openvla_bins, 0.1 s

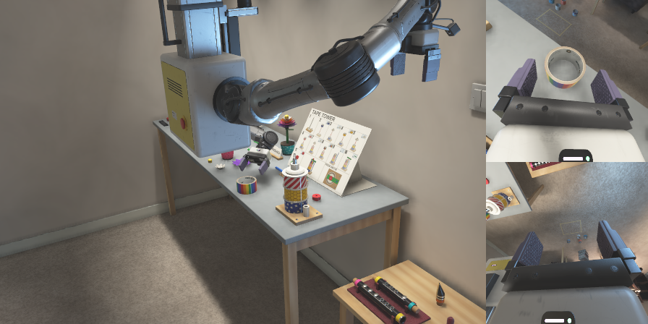R 419 -220 1075, 7 93 37, 42 31 -85, 94. L 38 28 1930, -46 72 -51, -83 -15 54, 94. Base. Camera 834, -7 -93 -37

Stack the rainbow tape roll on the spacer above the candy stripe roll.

128 128 128 128 128 128 255 128 128 128 128 130 128 255 128 128 128
